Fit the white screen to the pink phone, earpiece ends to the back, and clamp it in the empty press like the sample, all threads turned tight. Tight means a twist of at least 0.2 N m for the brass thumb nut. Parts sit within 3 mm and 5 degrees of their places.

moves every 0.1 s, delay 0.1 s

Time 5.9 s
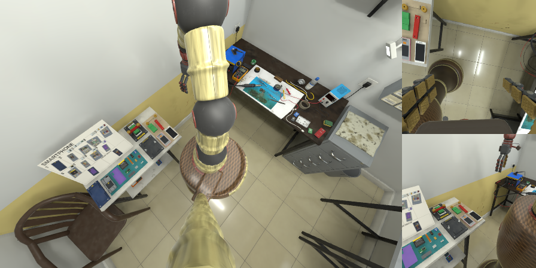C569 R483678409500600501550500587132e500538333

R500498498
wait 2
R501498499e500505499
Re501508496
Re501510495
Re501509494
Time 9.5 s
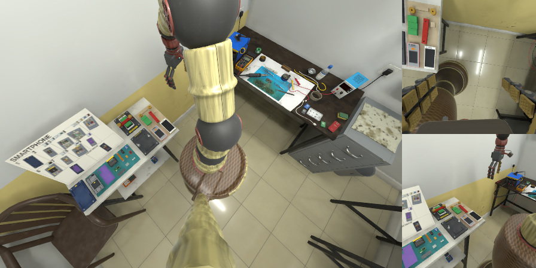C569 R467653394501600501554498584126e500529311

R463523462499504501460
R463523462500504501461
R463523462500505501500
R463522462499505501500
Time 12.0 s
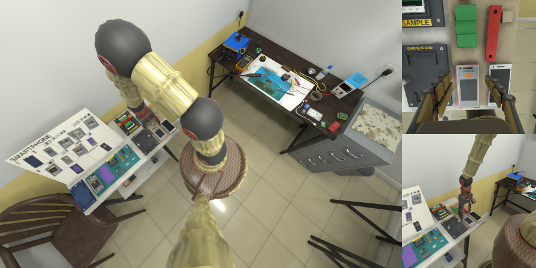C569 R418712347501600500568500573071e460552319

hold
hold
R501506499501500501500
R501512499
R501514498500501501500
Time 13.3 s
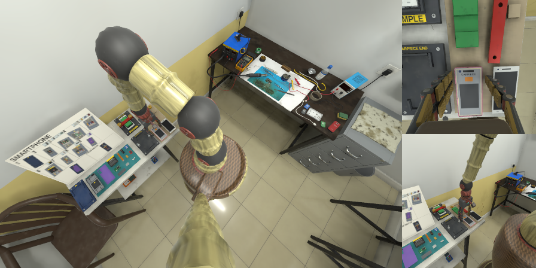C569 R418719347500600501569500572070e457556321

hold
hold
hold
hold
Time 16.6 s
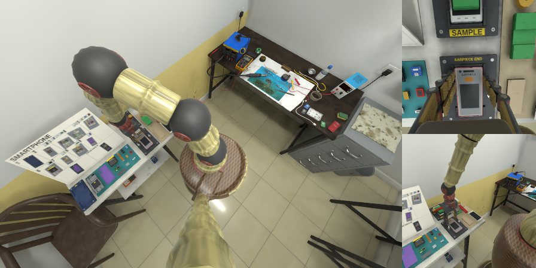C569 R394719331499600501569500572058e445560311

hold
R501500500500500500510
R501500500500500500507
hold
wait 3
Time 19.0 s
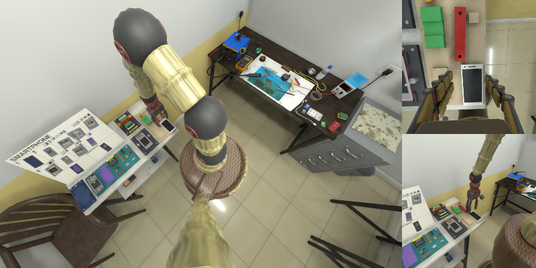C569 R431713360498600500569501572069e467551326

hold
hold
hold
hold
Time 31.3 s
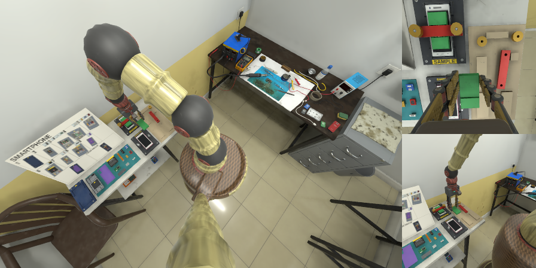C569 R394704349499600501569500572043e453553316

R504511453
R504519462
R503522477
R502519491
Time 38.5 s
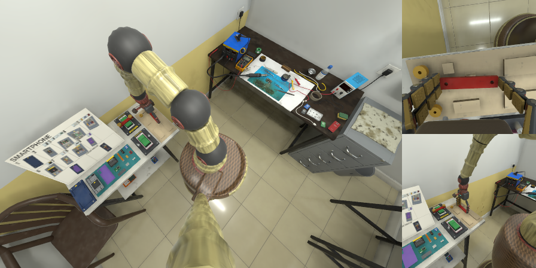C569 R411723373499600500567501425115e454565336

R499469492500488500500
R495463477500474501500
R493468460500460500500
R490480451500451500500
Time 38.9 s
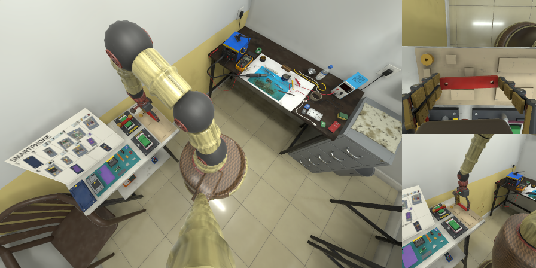C569 R410712366499600500585501447115e458555326

R488492448499447500500
R488499448499445500500
R488499448499446500500
R490500448499450500500
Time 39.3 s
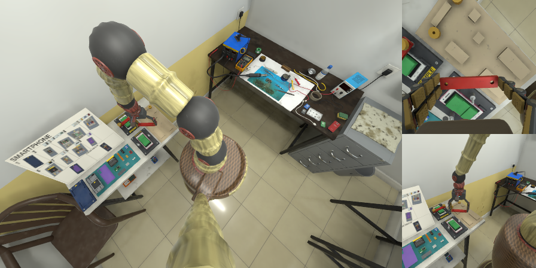C569 R405709348499600501599501512115e456552318

R490501450499457500500
R493504462499470500500
R496506477499483500500
R499505490499493501500
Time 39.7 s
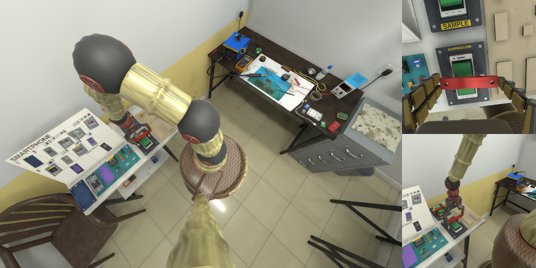C569 R401710328500600501574500568115e453552308

hold
hold
R501498500500500500500
hold
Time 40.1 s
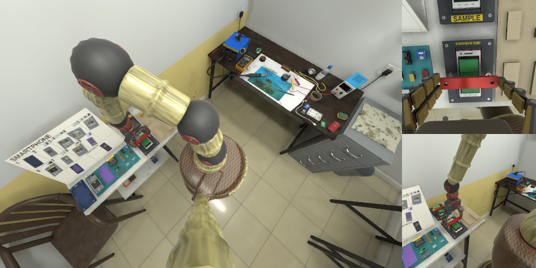C569 R400711325499600500569501572115e452552307

hold
hold
hold
R502498501
R503498501
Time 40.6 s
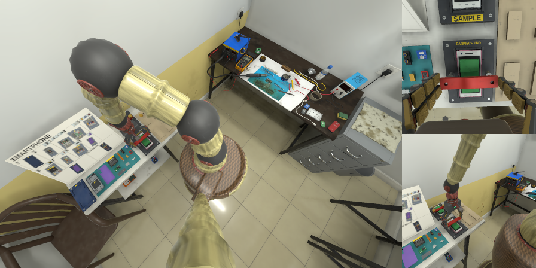C569 R400711325499600500569501572115e452553307

hold
hold
hold
R501501501
R501504501
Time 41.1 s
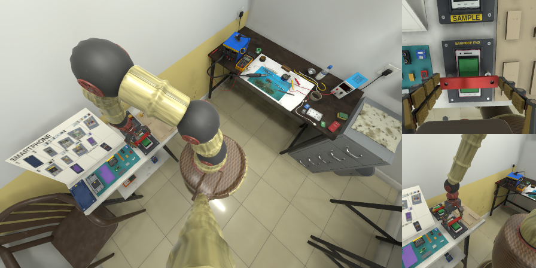C569 R401711325499600500569501572115e452553307

R501505501
R501504500
R501502500
hold
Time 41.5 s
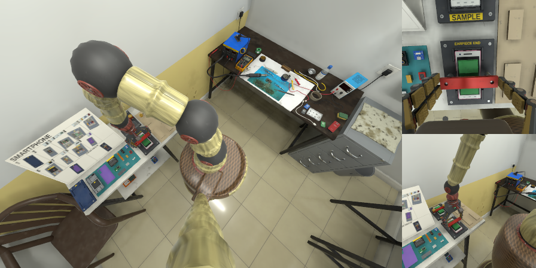C569 R401714325499600500569501572115e451554307

hold
R501504500
R501509501
R501510501
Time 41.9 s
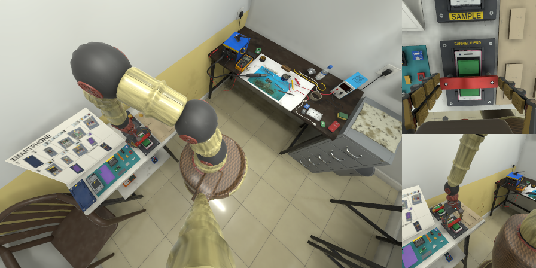C569 R400716325499600500569501572115e450555308

R501507501500500500510
R501503500500500500509
hold
hold
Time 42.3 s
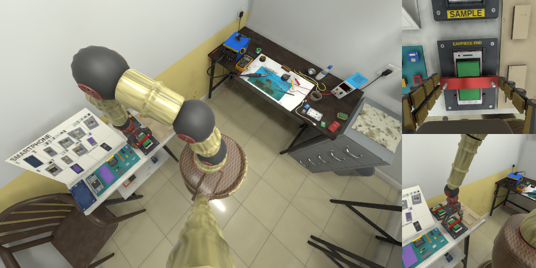C569 R400719326500600500569500572118e448557309

hold
hold
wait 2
R501483503500499500500
R499470509500498500460
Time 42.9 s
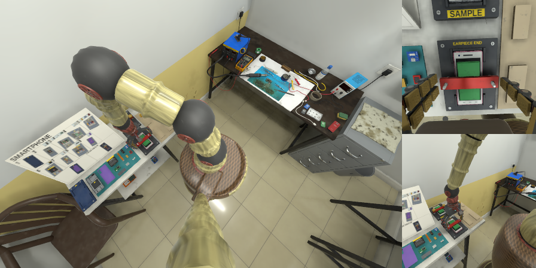C569 R400719326500600500569500572124e448558309

R493472527500496501460
R489486546500494500460
R484495557500493500500
R483499559500492500500
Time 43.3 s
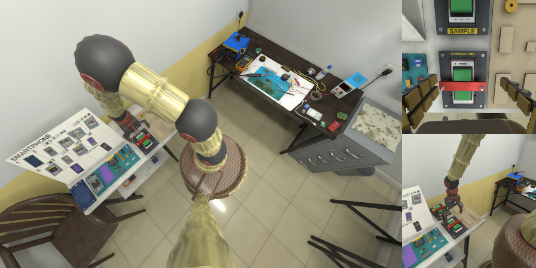C569 R397710337499600500565501576124e451554313

R485499558501491500460
R486498557501492500460
R486500555501493501460
R487505550501494501460
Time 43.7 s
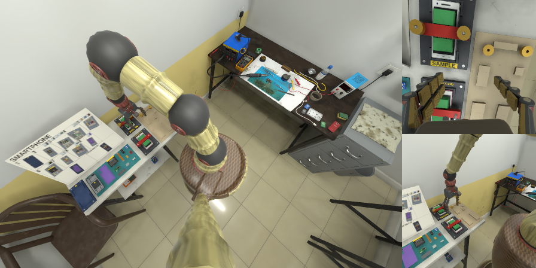C569 R390710364500600499554501584095e448563328

R491511534501496500460
R496514518502497500460
R499509505502499501466
R501502500501500501500
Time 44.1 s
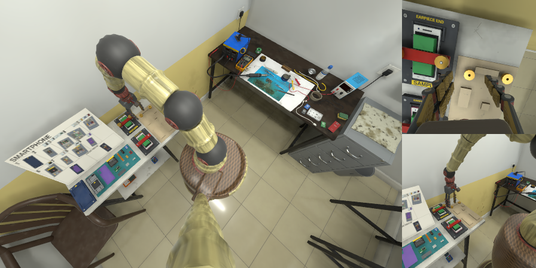C569 R387714376500600499549501587063e445569333

hold
hold
hold
hold
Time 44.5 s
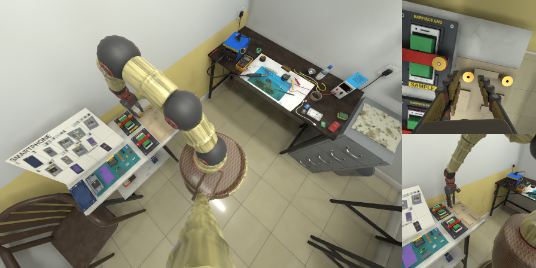C569 R386715376499600500549501587038e445569334

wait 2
R501498499
hold
R501498499
hold
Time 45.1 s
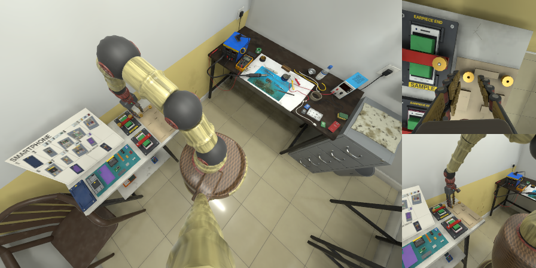C569 R386715376499600500549500587038e445569334

hold
R500505499
R500511499
R500512499
R500506500
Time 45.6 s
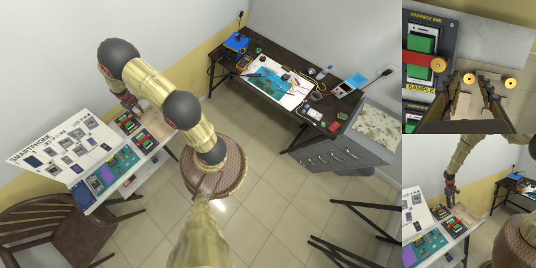C569 R386719376499600500549500587038e444571334

R502502500
hold
hold
R501499500500500500483
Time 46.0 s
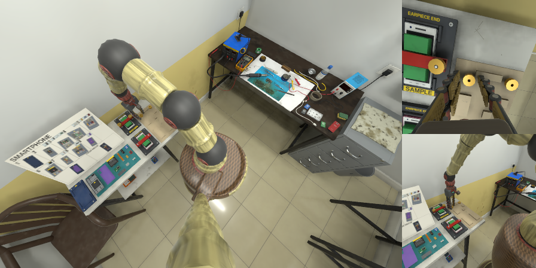C569 R386720376499600500549500587038e443572335

hold
hold
hold
hold
hold
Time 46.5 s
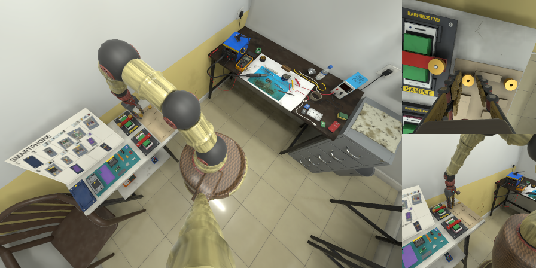C569 R386720376499600500549500587028e443572335

hold
hold
R501498499500500500495
hold
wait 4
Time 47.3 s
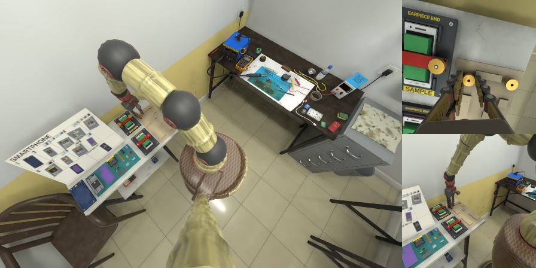C569 R386720376499600500549500587025e443572335

R501483498500493500500
R502468494500483500500
R503461483500467501500
R505467472500453500500
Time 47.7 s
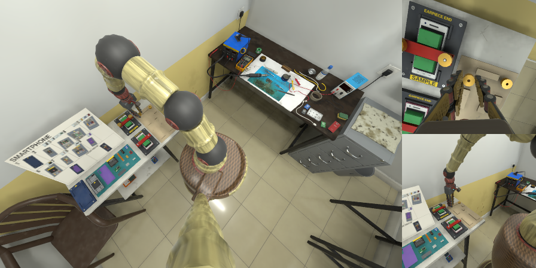C569 R387712374499600500533500594025e446568332

R504477466500446500500
R504488464499445500500
R504496464499445500500
R505498466499444500500
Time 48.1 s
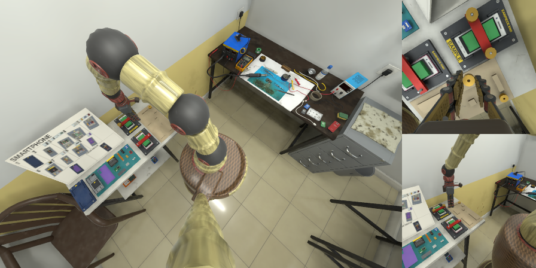C569 R388704360499600500457500590025e449558324

R506498466500444500500
R505498466500445501500
R505498466500445501500
R505498466499444500500
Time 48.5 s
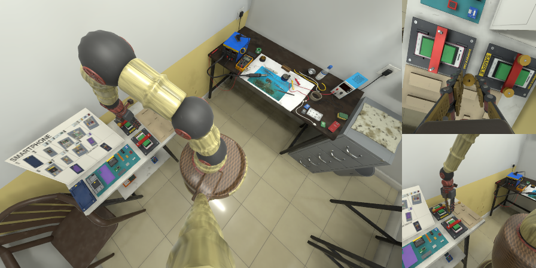C569 R389704345499600500405499530025e451555316

R506499464499444500500
R506499463500445500500
R506499460500446500500
R505500460500449500500
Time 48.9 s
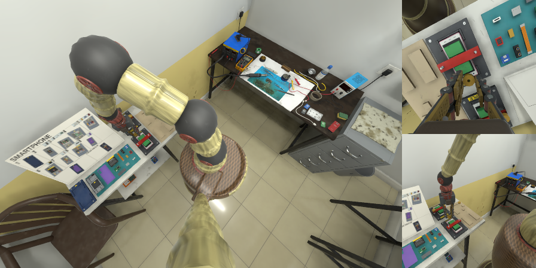C569 R391704330499600501413500451025e452552308

R506504467500461500500
R505505478499476500500
R503503490499489500500
R501500498
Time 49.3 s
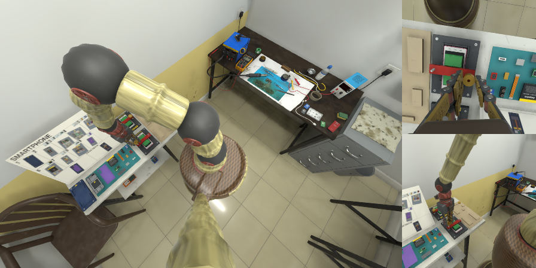C569 R393706318499600501447500415025e451551302

hold
hold
hold
R501501500
R501504499
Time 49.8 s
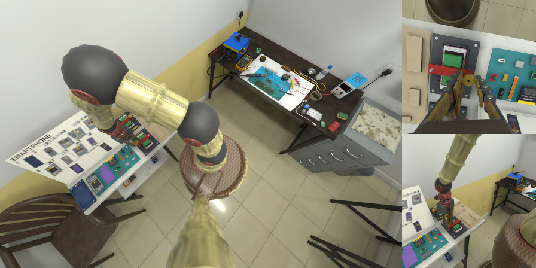C569 R393707317499600500448500415025e451552301

R501506500
R501505500
R501505500
R501504500
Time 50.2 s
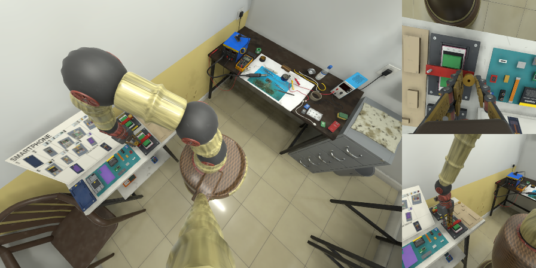C569 R392709317500600500447500415025e450553302

R501502500
R501500500
hold
hold
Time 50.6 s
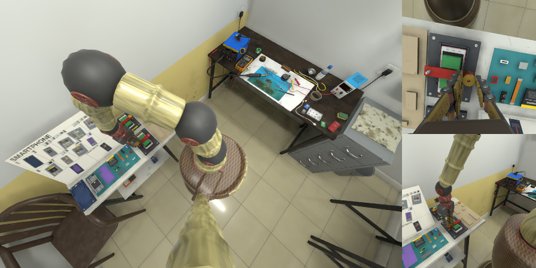C569 R392711317500600501448500415025e448554302

R501499500500512501500
R501499500500527501500
R501499500500542500500
R501499500499554500500
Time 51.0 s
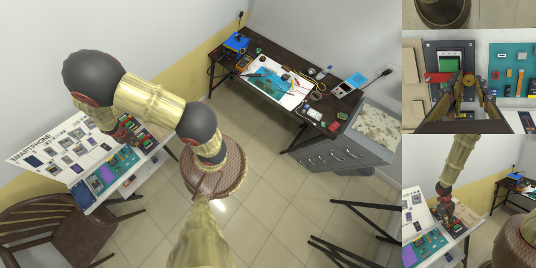C569 R392711317499600501428500431025e448554302

R501499500499559501500
R501499500500561500500
R501499500500560500500
R502499499500560501500
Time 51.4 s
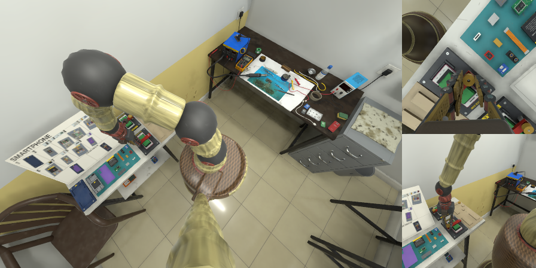C569 R392711317500600500401500510025e448554302

R502499499500560501500
R502499499500560500500
R501499499499560500500
R502499499499561501500
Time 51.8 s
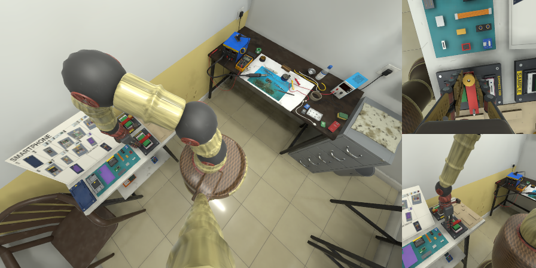C569 R392711317499600501454499589025e449554302

R502499499499561501500
R501499499499560500500
R501499499499560500500
R501499499500560500500
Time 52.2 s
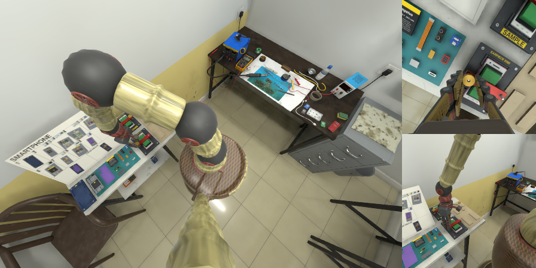C569 R392711317499600501539500592025e448554302

R501499499500560501500
R501499499499560501500
R501499499499560501500
R501499499499560501500
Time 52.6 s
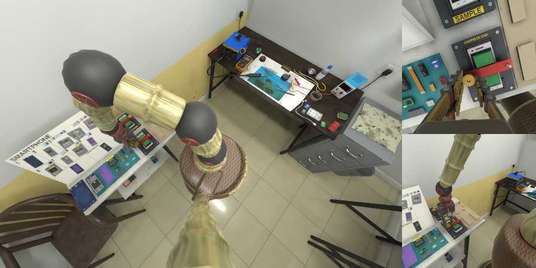C569 R392711317499600501592500539025e448554302

R501499499500560501500
R501499499500561501500
R501499499499561501500
R500499499499560501500
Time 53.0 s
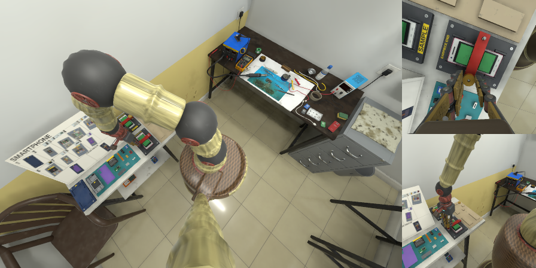C569 R392711317499600501588501453025e448554302

R500499499500560500500
R500499499500558500500
R501499500500548501500
R501499500500535501510
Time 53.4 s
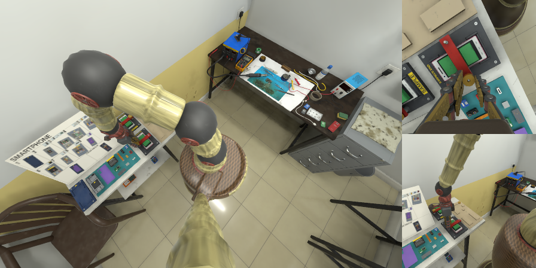C569 R392711317500600500516501401025e448555302

R501499500500519501508
R501499500500504500500
R501499500500488500500
R501499500500474501500
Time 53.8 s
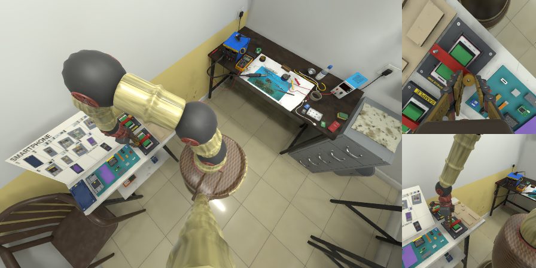C569 R392711317500600500502501400026e448555302

R501498500500458501500
R502498500500446500500
R502498500500441500500
R501498501500440500500
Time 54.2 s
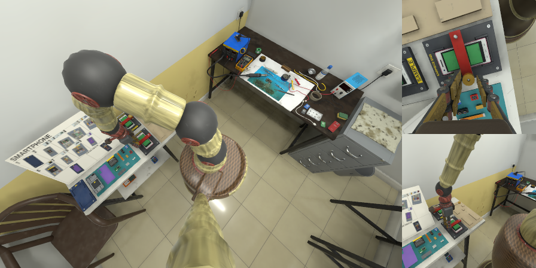C569 R392711317499600501563501422033e449554302

R501498501500440500500
R501499500500440500500
R502499500500440500500
R502498500500440500500
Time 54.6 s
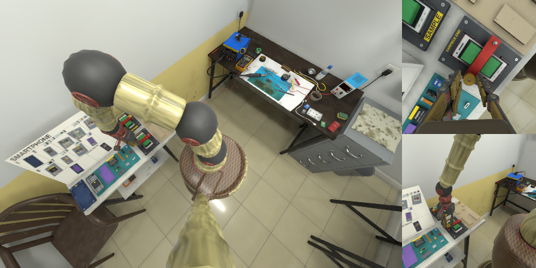C569 R392711317499600500600501499033e449554302

R501498501500440500500
R501498501500439500500
R501499500500439500500
R501499500500440500500
